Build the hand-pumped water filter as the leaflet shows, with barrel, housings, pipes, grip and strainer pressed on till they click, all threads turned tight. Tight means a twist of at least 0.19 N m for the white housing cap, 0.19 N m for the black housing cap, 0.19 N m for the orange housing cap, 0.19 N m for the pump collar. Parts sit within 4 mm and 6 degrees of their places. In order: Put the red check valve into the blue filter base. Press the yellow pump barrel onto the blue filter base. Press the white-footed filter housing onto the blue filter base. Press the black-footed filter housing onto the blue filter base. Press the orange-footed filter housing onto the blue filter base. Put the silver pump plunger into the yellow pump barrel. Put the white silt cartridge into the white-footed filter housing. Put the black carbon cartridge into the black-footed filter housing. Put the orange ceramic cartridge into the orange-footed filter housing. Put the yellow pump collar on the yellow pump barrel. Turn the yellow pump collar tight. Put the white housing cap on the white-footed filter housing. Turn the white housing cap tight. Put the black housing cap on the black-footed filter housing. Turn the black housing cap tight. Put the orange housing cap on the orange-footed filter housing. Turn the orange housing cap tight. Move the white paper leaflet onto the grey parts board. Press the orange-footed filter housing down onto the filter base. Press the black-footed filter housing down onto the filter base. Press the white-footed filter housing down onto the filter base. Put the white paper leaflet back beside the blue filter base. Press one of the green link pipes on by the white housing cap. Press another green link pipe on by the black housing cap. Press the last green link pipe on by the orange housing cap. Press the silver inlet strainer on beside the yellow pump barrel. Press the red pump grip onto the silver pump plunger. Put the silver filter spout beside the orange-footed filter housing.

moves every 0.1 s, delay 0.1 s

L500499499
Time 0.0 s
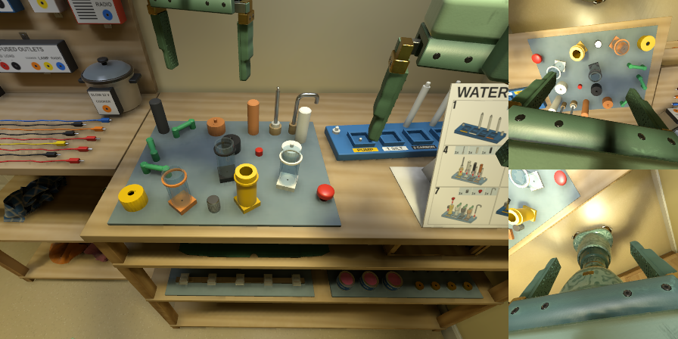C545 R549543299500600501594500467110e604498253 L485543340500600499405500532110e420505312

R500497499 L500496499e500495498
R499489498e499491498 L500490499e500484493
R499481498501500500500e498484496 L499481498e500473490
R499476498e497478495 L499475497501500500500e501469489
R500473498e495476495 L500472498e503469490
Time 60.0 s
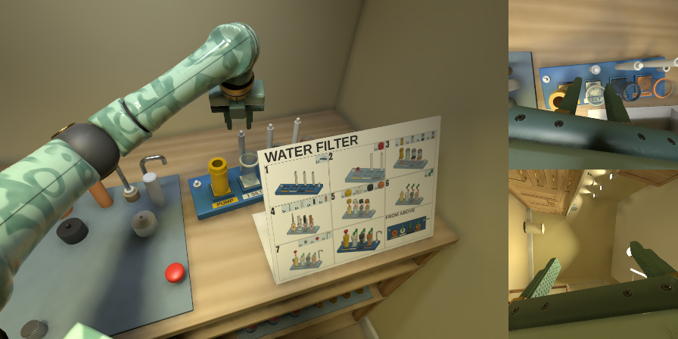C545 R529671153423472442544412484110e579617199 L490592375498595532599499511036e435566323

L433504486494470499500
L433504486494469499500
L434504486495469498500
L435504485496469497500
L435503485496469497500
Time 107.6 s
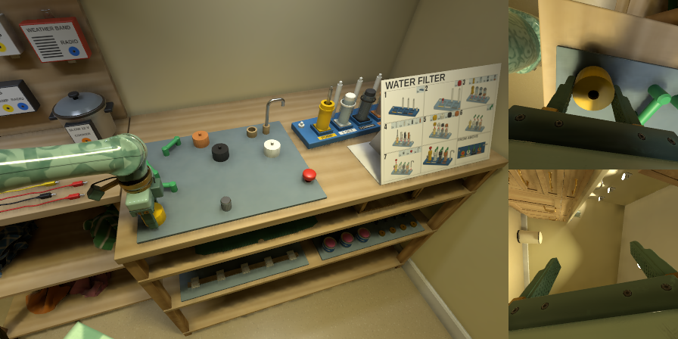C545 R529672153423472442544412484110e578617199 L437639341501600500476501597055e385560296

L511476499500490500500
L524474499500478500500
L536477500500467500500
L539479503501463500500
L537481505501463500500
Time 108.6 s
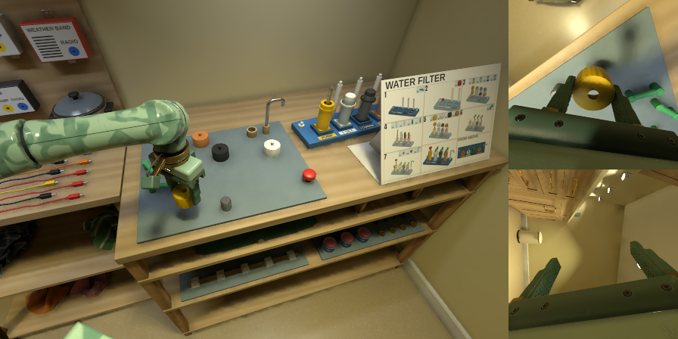C545 R529672153423472442544412484110e578617199 L461621343500600500412500548055e397560309

hold
hold
hold
B502499500
B505497500
B508494500
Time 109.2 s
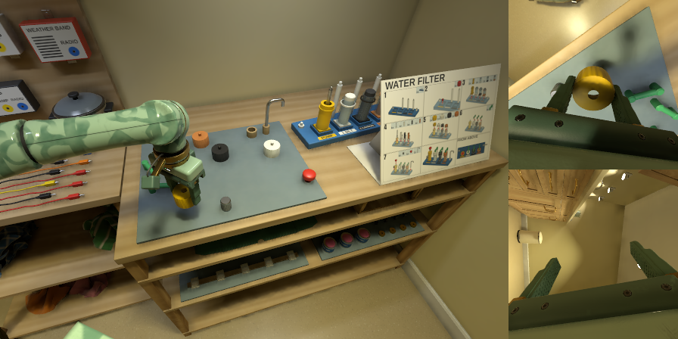C545 R529672153423472442544412484110e578617199 L461622344500600500412500548055e397560309

B512492500
B515490500
B518488500
B521486500
B524484501
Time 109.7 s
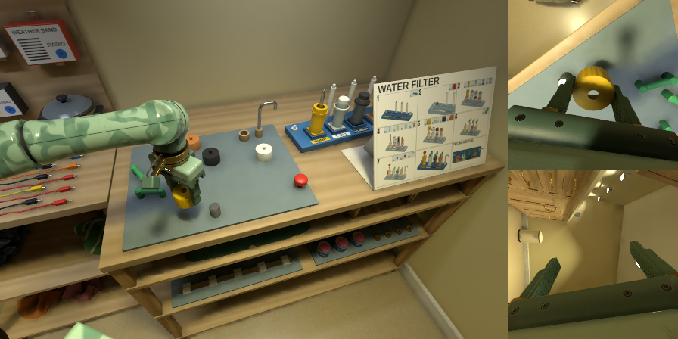C545 R529672153423472442544412484110e577617198 L461622343500600500412500548055e396560308

B526482501
B529480500
B531479500
B532479500
B533478500
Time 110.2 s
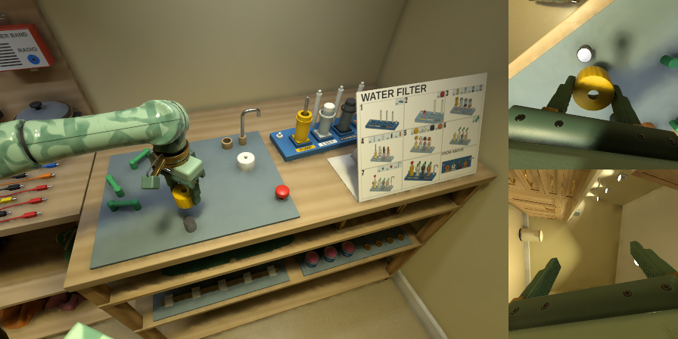C545 R529672153423472442544412484110e578617199 L461622343500600500412500548055e397560308

B534477501
B535476501
B536475500
B536476500
B536476500
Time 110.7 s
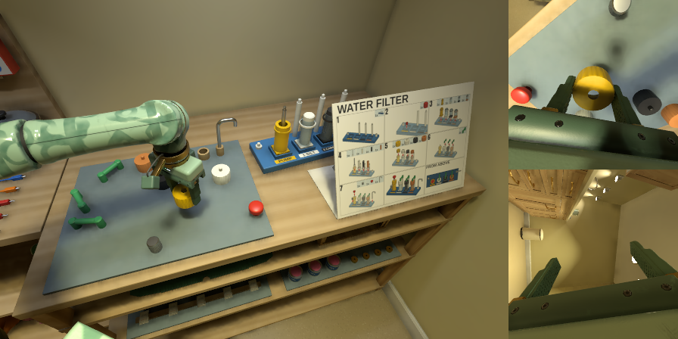C545 R529672153423472442544412485110e576617197 L461622343500600500412500548055e395560307

B535477501
B533478501
B532478500
B531478500
B529480500
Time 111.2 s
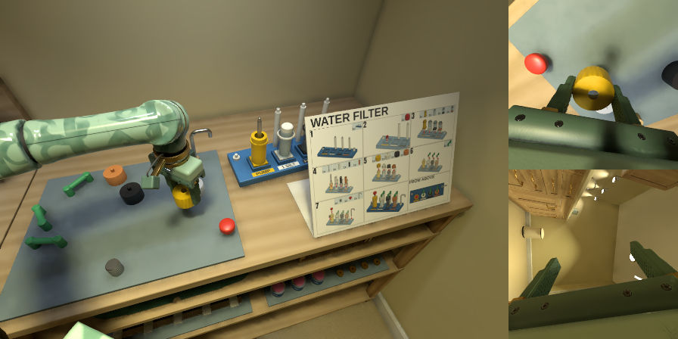C545 R529672153423472442544412484110e577617198 L461622343500600500412500548055e396560307

B527482500
B525484500
B522485501
B519487501
B516489500
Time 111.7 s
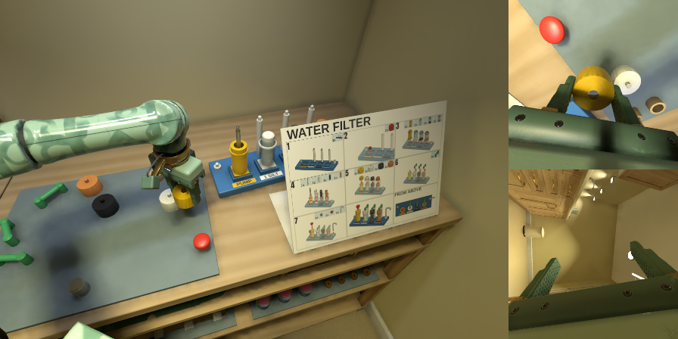C545 R529672153423472442544412485110e577617198 L461622343500600500412500548055e396560308

B513491500
B510494500
B506496500
hold
hold
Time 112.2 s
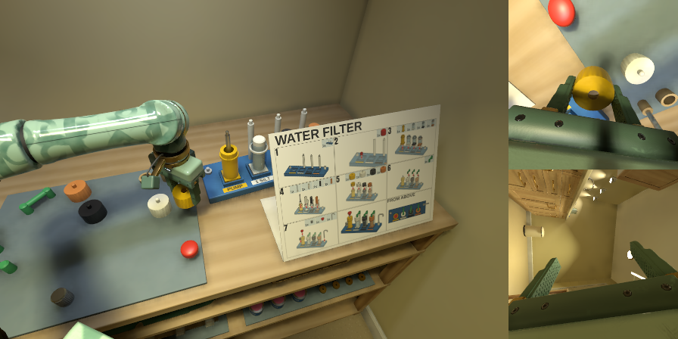C545 R529672153423472442544412485110e578617199 L461622343500600500412500548055e397560308

hold
hold
hold
hold
hold
L504489505500493500500
